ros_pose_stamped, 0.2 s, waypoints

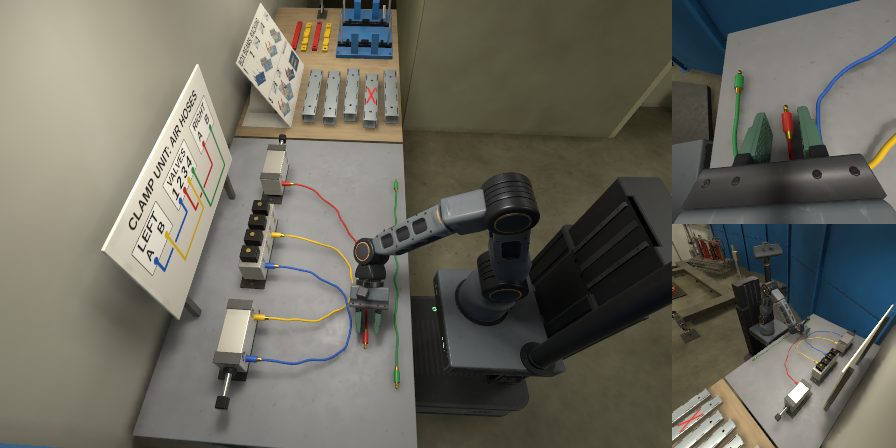R 415 143 40, 4 86 -51, 100 -5 0, 34. Base. Camera 467 439 924, 4 -57 -82, -100 -4 -2
pose: {position: {x: 0.4153, y: 0.1434, z: 0.0403}, orientation: {x: -0.628, y: -0.599, z: -0.359, w: 0.342}}
gripper: {position: 0.0340}
base: {forward: 0.0000, left: 0.0000, turn_left: 0.000}

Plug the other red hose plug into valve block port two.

pose: {position: {x: 0.4158, y: 0.1449, z: 0.0360}, orientation: {x: -0.628, y: -0.599, z: -0.359, w: 0.342}}
